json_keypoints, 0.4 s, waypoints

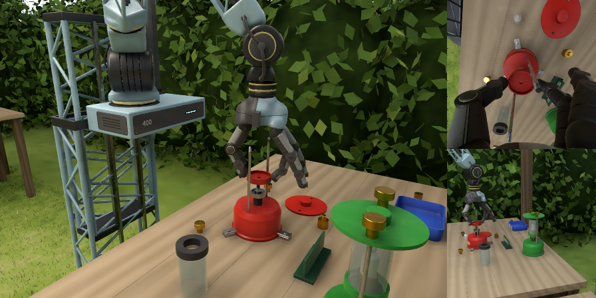R 564 -73 153, 0 1 -100, 96 29 0, 52, tips 0 -39 176, 30 100 174, 0 37 178, -30 101 174. Camera 876 -686 426, -53 79 -31, 83 56 0
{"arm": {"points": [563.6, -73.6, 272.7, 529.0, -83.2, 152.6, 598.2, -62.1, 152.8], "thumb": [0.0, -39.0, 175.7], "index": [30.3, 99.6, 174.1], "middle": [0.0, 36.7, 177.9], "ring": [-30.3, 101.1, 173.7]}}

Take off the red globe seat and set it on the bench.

{"arm": {"points": [563.4, -75.3, 365.2, 535.1, -83.1, 245.3, 590.4, -67.3, 245.1], "thumb": [0.0, -28.6, 173.8], "index": [30.3, 94.6, 176.1], "middle": [0.0, 21.5, 174.8], "ring": [-30.3, 94.1, 175.8]}}
